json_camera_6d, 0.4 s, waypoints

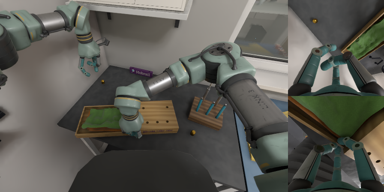R -48 167 572, 0 67 74, 98 -14 12, 0, tips 0 -1 146, 15 4 148, -2 7 142. L -240 -128 639, 0 68 74, 94 24 -22, 35, tips 0 -28 103, 7 -4 147, -36 -20 146. Base. Head -1 47. Camera 566, 0 -67 -74
{"right": {"position": [-0.048, 0.167, 0.572], "rotation": [-0.185, -0.728, 0.660, 0.983, -0.139, 0.123], "gripper": 0.000, "thumb": [0.000, -0.001, 0.146], "index": [0.015, 0.004, 0.148], "middle": [-0.002, 0.007, 0.142]}, "left": {"position": [-0.240, -0.128, 0.639], "rotation": [0.327, -0.695, 0.640, 0.945, 0.240, -0.222], "gripper": 0.035, "thumb": [0.000, -0.028, 0.103], "index": [0.007, -0.004, 0.147], "middle": [-0.036, -0.020, 0.146]}, "base": [0.000, 0.000, 0.000], "head": [-0.013, 0.824]}

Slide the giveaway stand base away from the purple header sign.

{"right": {"position": [-0.044, 0.164, 0.575], "rotation": [-0.195, -0.721, 0.665, 0.981, -0.146, 0.129], "gripper": 0.032, "thumb": [0.000, -0.025, 0.146], "index": [0.023, 0.012, 0.146], "middle": [-0.021, 0.013, 0.146]}, "left": {"position": [-0.239, -0.128, 0.639], "rotation": [0.327, -0.695, 0.640, 0.945, 0.240, -0.222], "gripper": 0.035, "thumb": [0.000, -0.028, 0.102], "index": [0.007, -0.004, 0.147], "middle": [-0.036, -0.021, 0.147]}, "base": [0.000, 0.000, -0.001], "head": [-0.013, 0.824]}
